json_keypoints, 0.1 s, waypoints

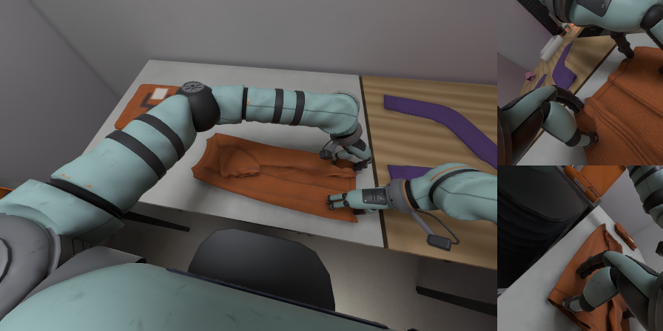R 304 -193 823, -4 0 -100, 6 100 0, 46, tips 13 10 105, 17 69 105, 4 69 105. L 437 -200 822, 0 0 -100, 6 100 0, 46, tips 12 -10 104, 18 -68 105, 4 -69 105. Base. Head 12 52. Camera 173 14 1271, 42 13 -90, 20 -98 -5
{"right": {"points": [308.4, -192.5, 942.6, 302.0, -225.5, 822.9, 305.7, -159.8, 822.6], "thumb": [12.7, 10.4, 104.6], "index": [17.5, 69.1, 105.4], "middle": [3.9, 68.6, 105.5]}, "left": {"points": [437.5, -200.3, 942.4, 439.1, -167.3, 822.5, 435.4, -232.8, 822.3], "thumb": [12.2, -10.4, 104.4], "index": [18.0, -68.4, 105.0], "middle": [3.7, -68.8, 105.4]}, "base": [0.0, 0.0, 0.000], "head": [0.210, 0.907]}

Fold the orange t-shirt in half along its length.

{"right": {"points": [307.3, -189.0, 933.8, 301.3, -222.2, 814.0, 305.0, -156.2, 813.7], "thumb": [12.8, 9.4, 104.7], "index": [17.4, 69.6, 105.0], "middle": [3.9, 68.8, 105.5]}, "left": {"points": [436.6, -197.1, 933.6, 438.4, -164.3, 813.6, 435.3, -229.9, 813.5], "thumb": [12.3, -10.1, 104.5], "index": [18.0, -68.6, 105.0], "middle": [3.7, -68.9, 105.4]}, "base": [0.3, 0.7, 0.001], "head": [0.213, 0.904]}
